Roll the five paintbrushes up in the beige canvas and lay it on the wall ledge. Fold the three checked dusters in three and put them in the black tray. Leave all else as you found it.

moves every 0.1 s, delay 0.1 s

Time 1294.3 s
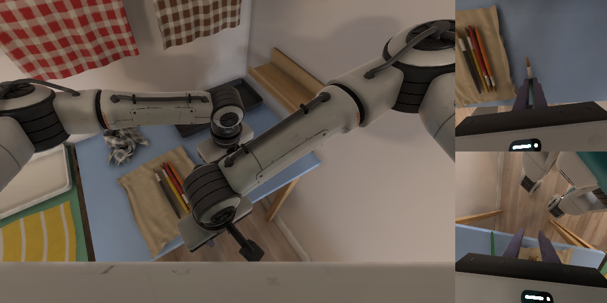C556 R494629278501600500416501446040e558536306 L497632322500600500582500557011e426552303 E500556

L470496502
L470498501500500499500
L471499500
L471500499
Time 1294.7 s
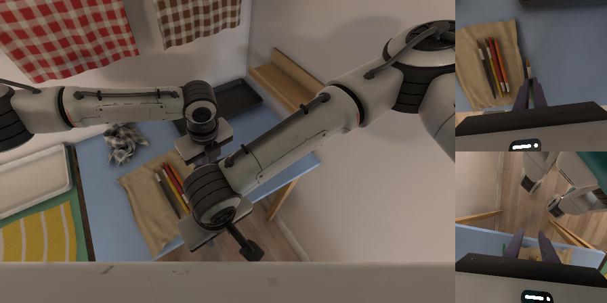C556 R494629278501600500416501446040e558536306 L485630322500600501582499557011e413551300 E500556

L472501498
L473502497
L473503496
L472503496
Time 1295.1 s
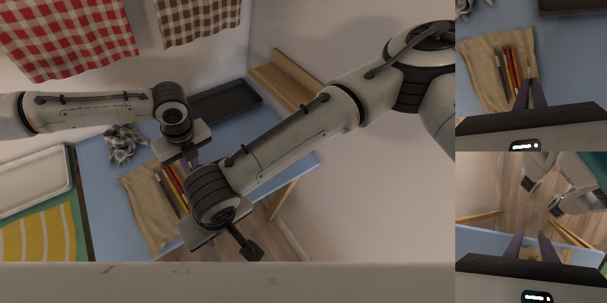C556 R494629278501600500416501446040e558536306 L472631322501600501582499557011e402550296 E500556

L473503497
L475503497e481494488
L477504497
L482504497
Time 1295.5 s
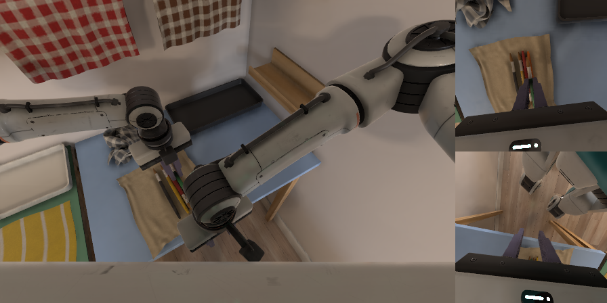C556 R494629278501600500416501446040e558536306 L460632320501600501582499557011e393549290 E500556

L486506496
L490506497
L493506498
L495506499
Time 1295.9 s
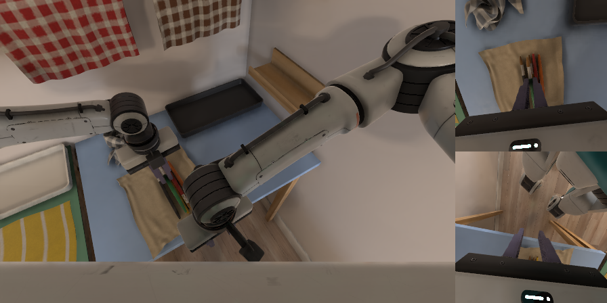C556 R494629278501600500416501446040e558536306 L454635319501600500582499557011e388548286 E500556

L497506499
L499505499
L500504500
L500503500
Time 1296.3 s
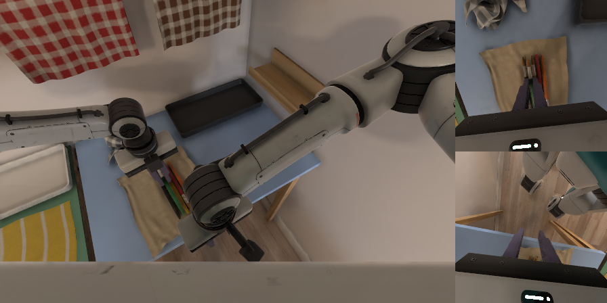C556 R494629278501600500416501446040e558536306 L452637318500600500582499557011e387549285 E500556

L500502500
hold
hold
L500500500500501500509
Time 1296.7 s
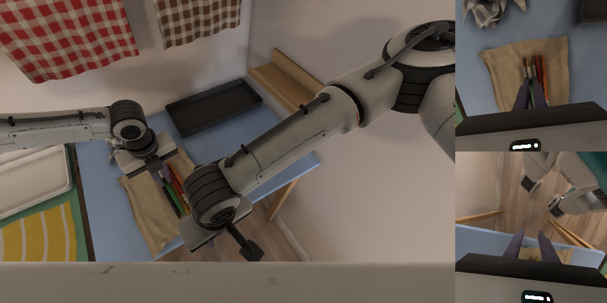C556 R494629278501600500416501446040e558536306 L452638318500600500582499557011e388550285 E500556

hold
L500500500500500500510
L500499500500500500509
hold
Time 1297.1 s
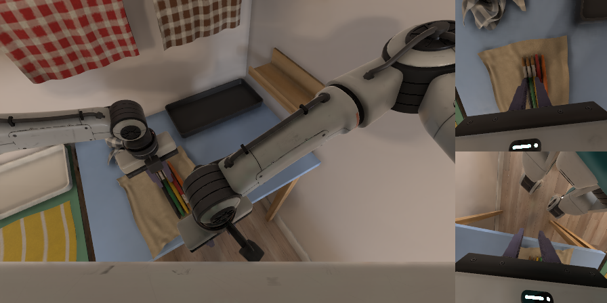C556 R494629278501600500416501446040e558536306 L452638318500600500583499556021e388550285 E500556

hold
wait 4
R500500502 L501499501
R499500504 L501497501
R498500506 L501494502
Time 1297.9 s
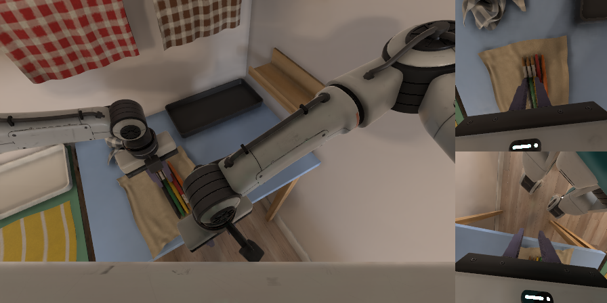C556 R494629278501600500416501446040e558536306 L452638318500600500583499556020e388550285 E500556

R497500509 L501492503
R496501513e499497500 L502491506
R495501516 L503491508500500500504
R495501518500499500500 L505493512500499501500
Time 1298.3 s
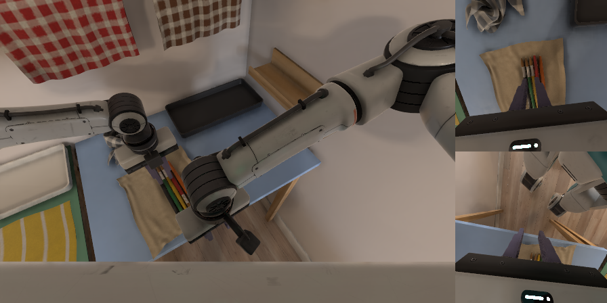C556 R493629282501600500416501446040e558535306 L453634320500600501583499556020e388548286 E500556

R495501520 L506496516501499501508
R495502522500499501500 L508498519
R495502523 L509499520501500501504
R495502524500499500500 L510499520
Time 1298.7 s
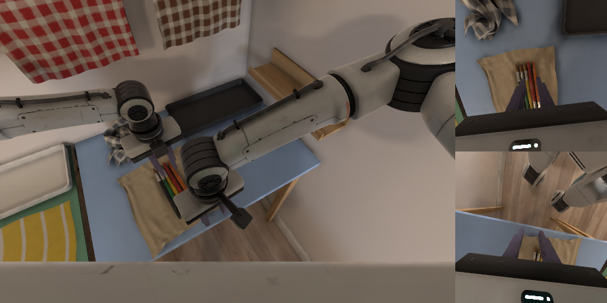C556 R491630291500600500416500445040e559535306 L456632327500600501582500557028e392548289 E500556

R495502524500499500500 L509499521501500501504
R495502523 L509499521502500501500
R495502523500499501500e497499500 L509499521502500501504
R495502521e496499500 L508500519
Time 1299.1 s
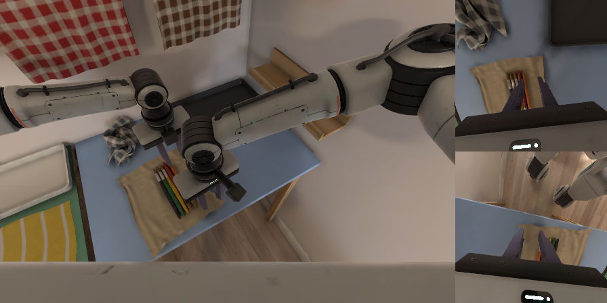C556 R489631301500600500417500444040e559537306 L460632336498600502582500557036e400548294 E500556

R496501518500499500500 L507500516501499500500
R497501512 L505499512
R498501508 L503499507501500500500
L501500503
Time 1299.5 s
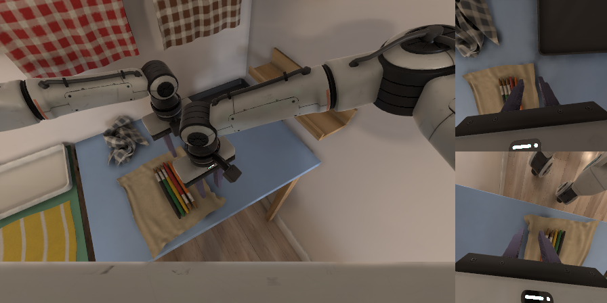C556 R487631309500600499418499443040e557537306 L463632343497600503582500557040e405549297 E500556

hold
hold
hold
R500501500 L500502500
R500503501 L500503500
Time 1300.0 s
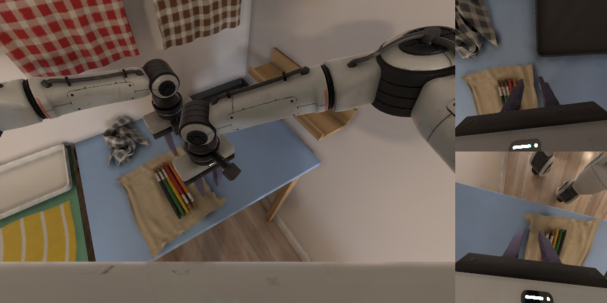C556 R487632310500600499418500443040e557537306 L463632344497600504582500557040e406549298 E500556

R499507501 L500506500
R499509500 L499509500e502501501
R499511500 L499512499499500500500
R499513501 L500513500499500499500
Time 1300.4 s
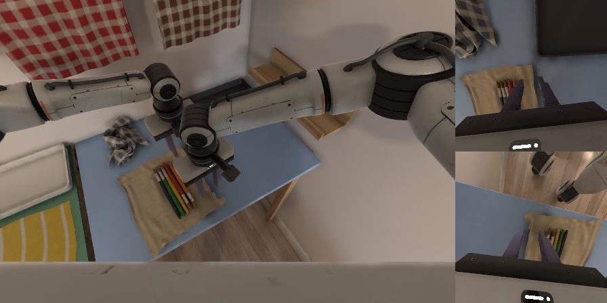C556 R487634310500600499418500443040e556539306 L463634343497600504582500557040e406549298 E500556

R499512501 L500512499499500499500
R499510501 L499510499
R499507500 L499507500
R500504500 L500505500
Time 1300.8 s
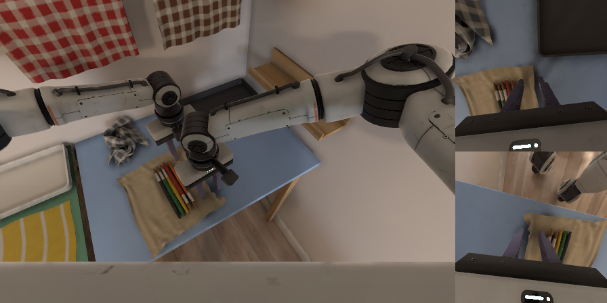C556 R486639310500600499418500443040e555542306 L463639343498600502582500557040e407552297 E500556

R500502500 L500502500499500500500
hold
hold
hold
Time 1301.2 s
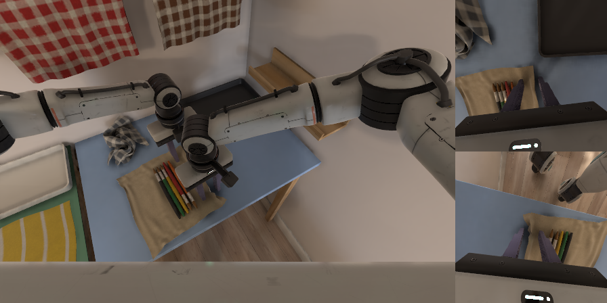C556 R486641311500600499418500443040e555543305 L463641343498600501582501557040e407552297 E500556

R500500500500500500488 L500500500500500500488
hold
hold
hold
hold
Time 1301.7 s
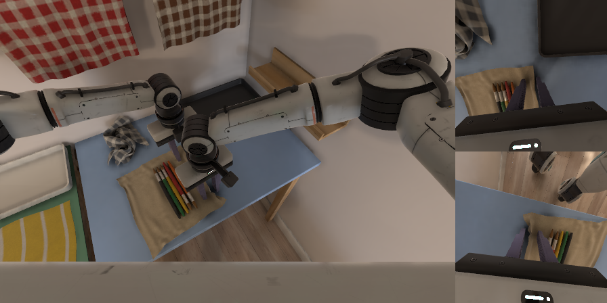C556 R486641311500600499418500443027e555543305 L463641343498600501582501557028e407552297 E500556

hold
R500500500500500500488 L500500500500500500488
hold
hold
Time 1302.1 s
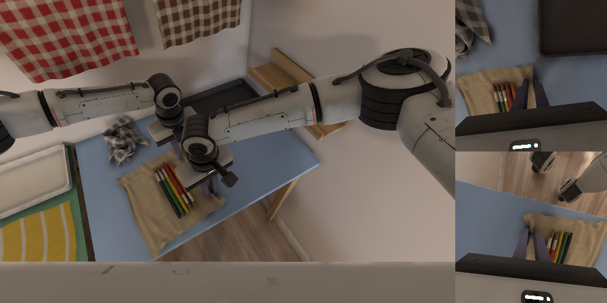C556 R486641311500600499418500443016e555543305 L463641343498600501582501557016e407552297 E500556

hold
R500500500500500500493 L500500500500500500493
hold
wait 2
R500500500500500500495 L500500500500500500495
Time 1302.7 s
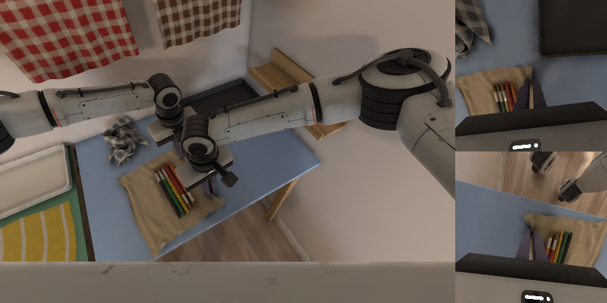C556 R486641311500600499418500443008e555543305 L463641343498600501582501557008e407552297 E500556

hold
hold
hold
hold
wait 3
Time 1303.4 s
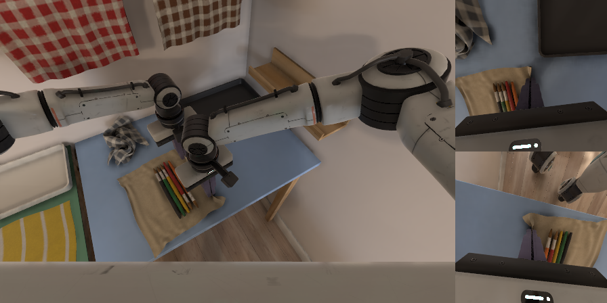C556 R486641311500600499418500443002e555543305 L463641343498600501582501557002e407552297 E500556

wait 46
L501500501
R501499501
R502499502 L503499501500501499500
R503499502501500500500 L504498502
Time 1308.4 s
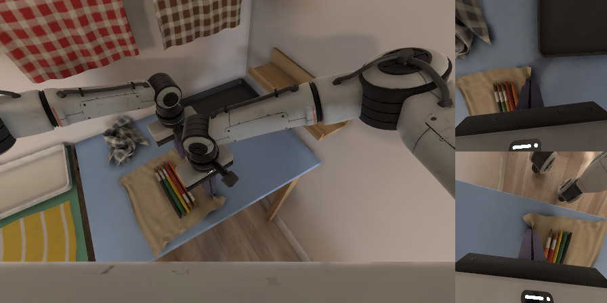C556 R486640311500600499418500443002e555543305 L463641343498600501582501557002e408552297 E500556

R505499503 L506499503
R507499504 L507499504501500499500
R509499505501500499500 L509499505
R511499506 L510499506501500498500
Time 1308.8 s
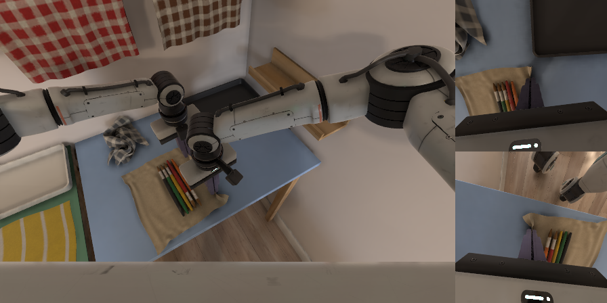C556 R489640312500600501418500443002e557542306 L466640345500600502582499557002e409553298 E500556

R512500507501500498500 L512500507502500498500
R513500507502500497500 L513500507502500498500
R514500508502500497500 L514500508502500498500
R514500508502500498500e504494501 L514499508502500497500
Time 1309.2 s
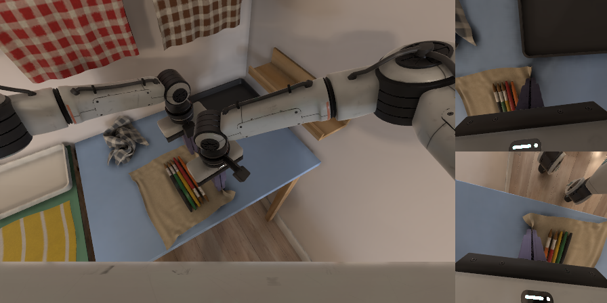C556 R494640315503600503418504443002e560541306 L471640348503600504582495557002e412553299 E500556

R513500508501500498500 L513500508502500497500e508499503
R512500507501500498500 L512500508502500498500e509498503
R512500506501500498500 L512499507502500498500
R511500506502500498500 L510500505501500498500
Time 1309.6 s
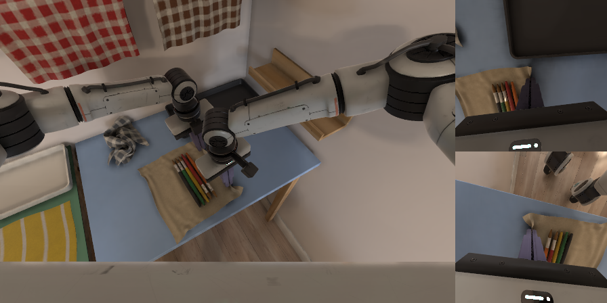C556 R500640318506600505418508443002e562539306 L477640351506600507582491556002e416554300 E500556

R507500505 L507500504
R504500502 L505500503501500499500
R502500501500500499500
hold
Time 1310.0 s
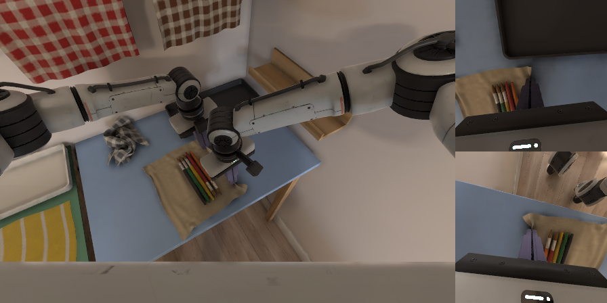C556 R503640320508599506418510443002e564538306 L480640353508599508582489556002e418554301 E500556

hold
hold
R499499499 L499499500
R499497499 L498498499499500501500
R498494498500500501500 L497495498
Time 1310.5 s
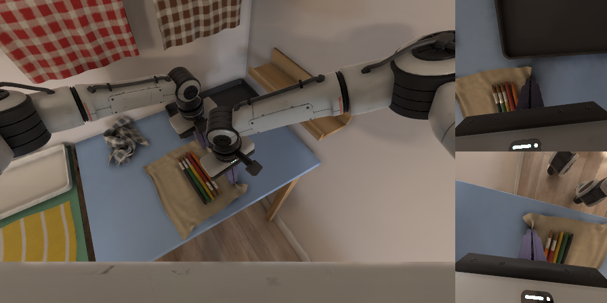C556 R503640320508599506418511443002e563538306 L480640353508599508582489556002e418554301 E500556

R497493497 L497493497
R495492497499500501500 L495491496499500501500
R493491495 L493491495
R493492495499500501500 L493492495499499501500
